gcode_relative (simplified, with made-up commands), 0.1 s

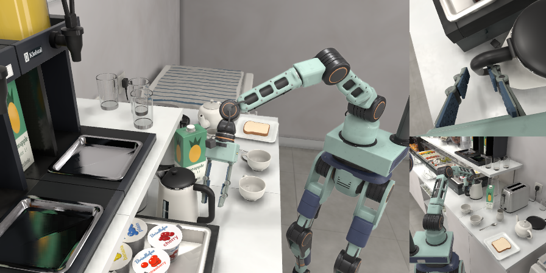R 733 -154 130, 50 25 -83, 41 -91 -3, 42. Camera 1410 434 873, -63 -59 -50, -70 72 3

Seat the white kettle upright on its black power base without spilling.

G91 G1 X3.6 Y1.1 Z-5.5
